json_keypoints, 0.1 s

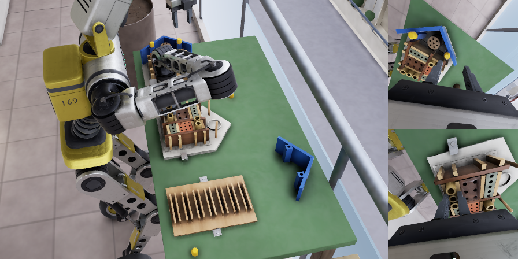R 233 -44 89, -1 -20 -98, 100 -6 0, 20. L 376 343 171, 1 0 -100, 96 28 1, 49. Base. Camera 72 -1050 1112, 16 65 -74, 97 -25 -2
{"right": {"points": [234.6, -20.7, 206.5, 213.3, -43.1, 88.8, 253.5, -45.4, 88.9]}, "left": {"points": [375.4, 343.2, 291.4, 409.2, 352.8, 171.6, 342.9, 333.5, 171.2]}, "base": [0.0, 0.0, 0.000]}

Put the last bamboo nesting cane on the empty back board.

{"right": {"points": [234.6, -20.7, 206.7, 208.4, -42.9, 89.0, 258.5, -45.7, 89.1]}, "base": [-0.1, 0.0, 0.000]}
